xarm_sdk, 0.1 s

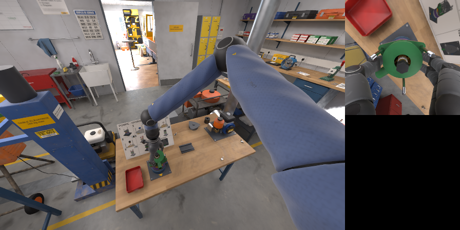R 578 115 156, 0 -1 -100, 97 -26 1, 91, tips 0 -58 177, 15 56 178, -15 55 178. Base. Camera 143 -1 884, 77 1 -63, 2 -100 0
arm.set_servo_cartesian([578.3, 115.2, 156.3, 179.6, 0.6, 74.9])
arm.set_gripper_position(506)
arm.move_thumb(0.0, -57.9, 176.7)
arm.move_index(15.2, 55.8, 178.2)
arm.move_middle(-15.2, 54.8, 178.1)
base.move(0.0, 0.0, 0.0)

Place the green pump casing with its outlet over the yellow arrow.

arm.set_servo_cartesian([577.9, 115.1, 156.5, 179.8, 0.7, 74.9])
arm.set_gripper_position(538)
arm.move_thumb(0.0, -61.1, 176.8)
arm.move_index(15.2, 59.3, 178.2)
arm.move_middle(-15.2, 58.2, 178.2)
